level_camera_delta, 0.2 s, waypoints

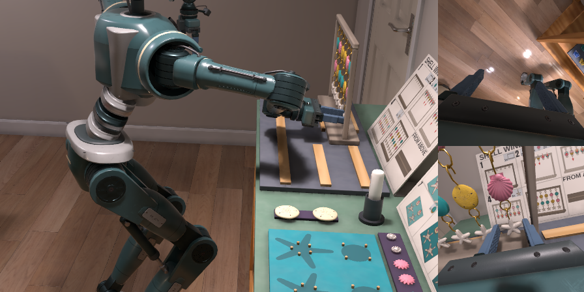R 383 635 1633, 99 13 -4, -4 1 -100, 48. L -103 592 2212, 0 100 0, 42 0 -91, 110. Base. Camera 722, 1 41 91, 100 -2 0

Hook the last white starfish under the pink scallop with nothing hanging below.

R475500502501500501503 L500500500 B500500500
